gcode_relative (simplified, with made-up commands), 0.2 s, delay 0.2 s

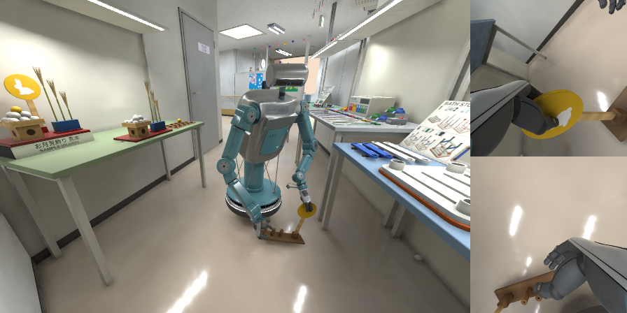R 385 -225 231, 15 81 -56, -10 -55 -83, 40, tips 15 19 124, 21 74 126, 4 74 125. L 437 93 278, 18 20 -96, -85 53 -5, 3, tips 15 -37 124, 22 -54 125, 3 -55 125. Base. Camera 911 -844 1036, -75 55 -37, 59 81 -1

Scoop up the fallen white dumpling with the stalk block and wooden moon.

T1 G91 G1 X0.0 Y0.0 Z0.0 A0.0 B0.0 C0.0 S39.5
T2 G91 G1 X1.8 Y5.8 Z-0.5 A-0.6 B0.7 C2.8 S0.0
